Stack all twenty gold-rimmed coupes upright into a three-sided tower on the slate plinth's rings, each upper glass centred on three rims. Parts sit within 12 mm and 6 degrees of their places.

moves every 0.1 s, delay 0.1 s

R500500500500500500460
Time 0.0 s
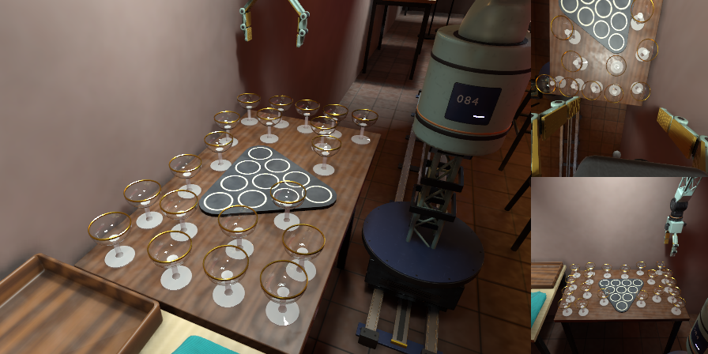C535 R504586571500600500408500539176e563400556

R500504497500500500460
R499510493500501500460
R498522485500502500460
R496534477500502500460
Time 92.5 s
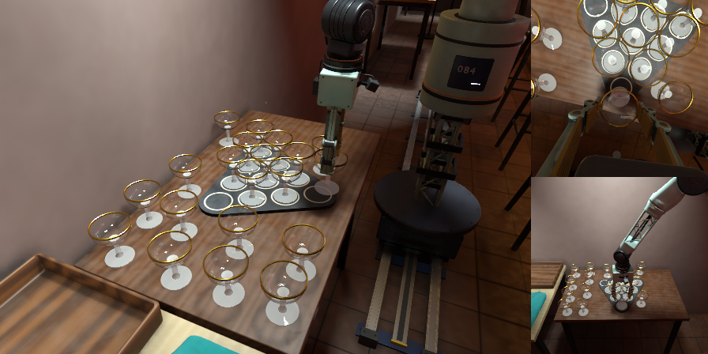C535 R542628455499600500531500595085e590446501

R488512506
R490513505
R492511503
R496508502
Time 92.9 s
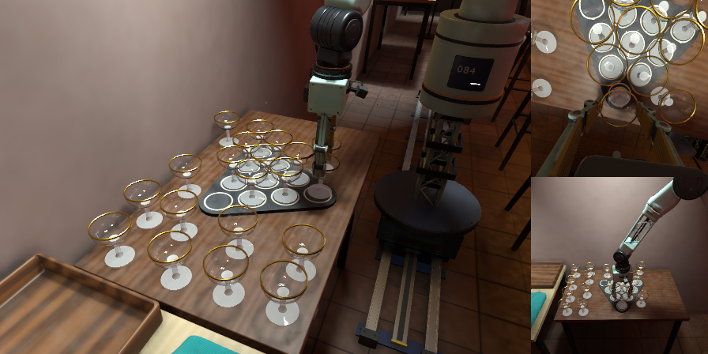C535 R537634457500600500531500595085e586451501

R499505501
R500503500
R500501500500500500521
hold
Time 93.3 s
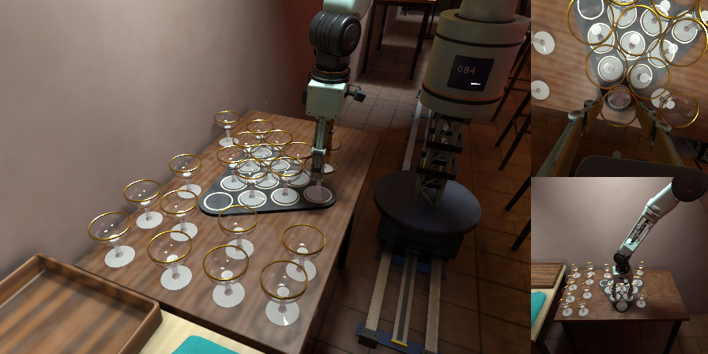C535 R536636457500600500531500595085e585453501

R500501500
hold
hold
hold
R500495500
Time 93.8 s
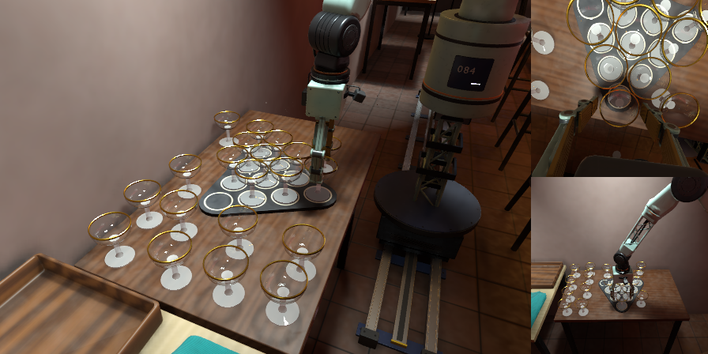C535 R536636457500600500531500595106e585453501

R500488500
R500477500
R500472500
R500475500
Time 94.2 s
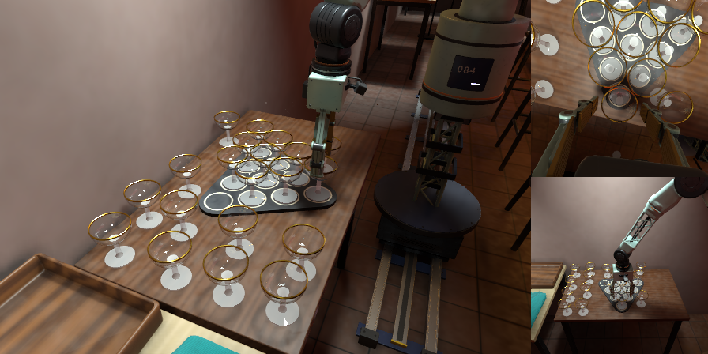C535 R536631457500600500531500595106e586450502

R500483500
R500493500
hold
R500500500
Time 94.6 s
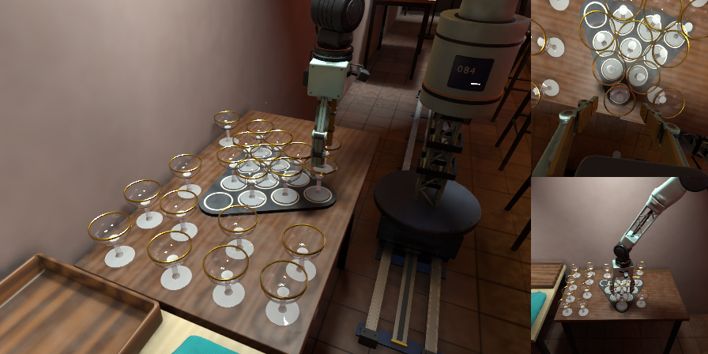C535 R536624457500600500531500595106e588444504

hold
B501500500
B506500500
B514500500
B525500500
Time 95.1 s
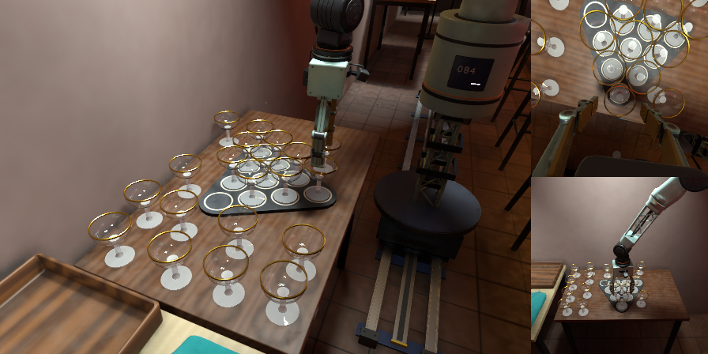C535 R536624457500600500531500595106e588444504

B535500500
B544500500
B552500500
B559499500
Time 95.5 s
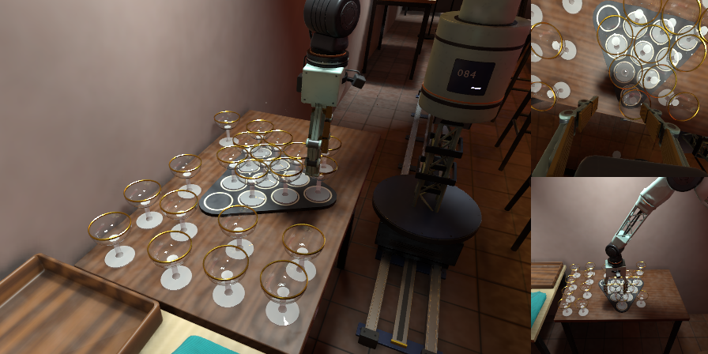C535 R531624445500600500531500595106e583444492

B564499500
B566500500
B567500500
B567500500
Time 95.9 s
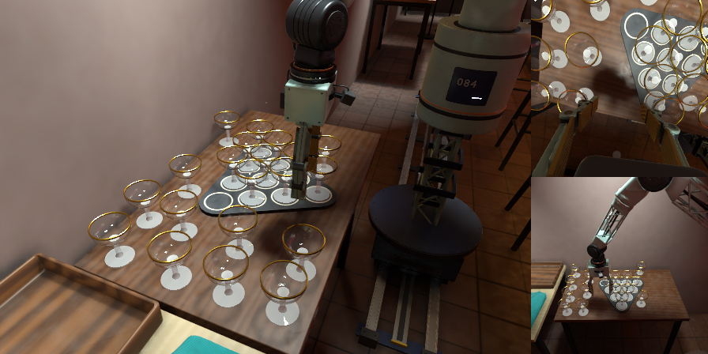C535 R521624421500600500531500595106e573444468

B566500500
B562500500
B556499500
B549499500
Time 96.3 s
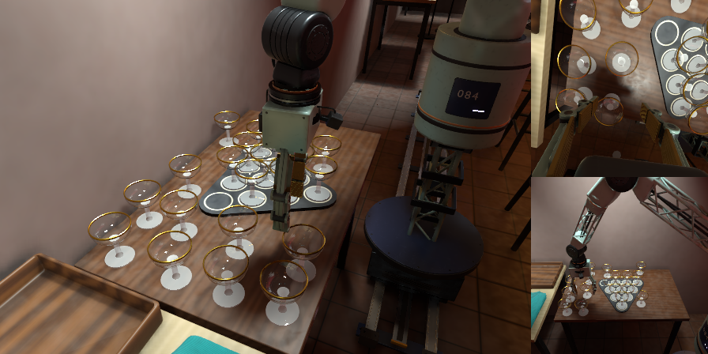C535 R512624399500600500531500595106e562444443

B541500500
B532500500
B522500500
B511500500
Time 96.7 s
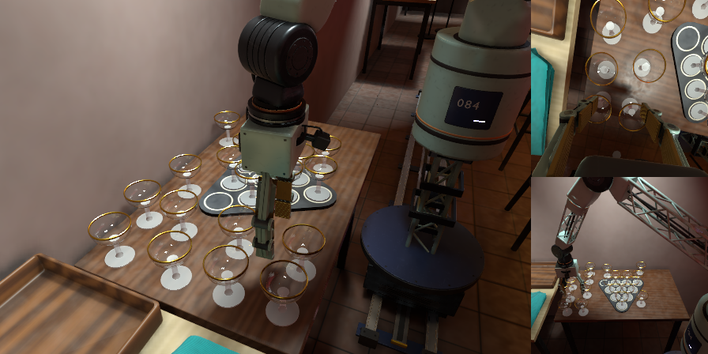C535 R503624380500600501531499595106e555444427

hold
hold
hold
hold
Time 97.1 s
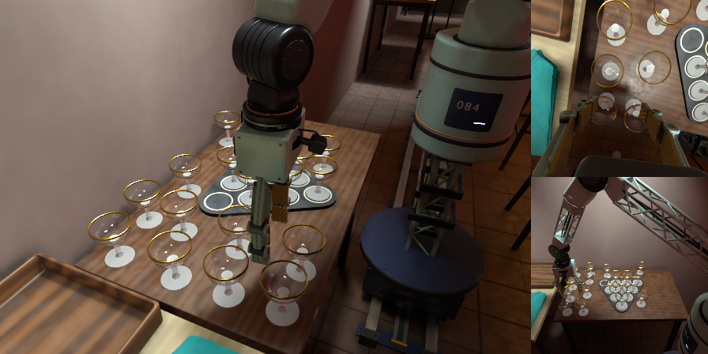C535 R502624378500600500531500595106e554444425

hold
R496500506500499500500
R491500513500497500500
R482500526500495500500
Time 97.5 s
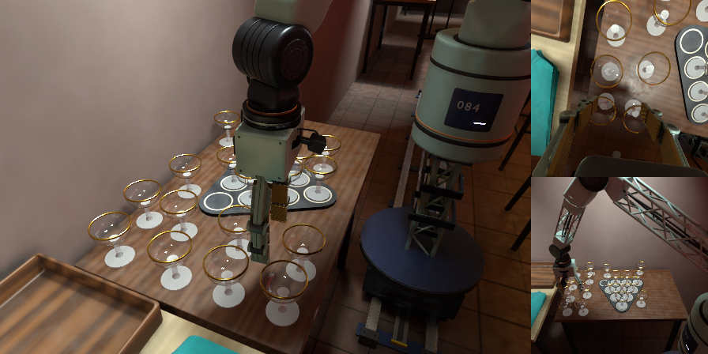C535 R501624379500600500530500596106e554444425

R476500536500493500500
R470500544500491500500
R469500547500491500500
R468500548500491500500
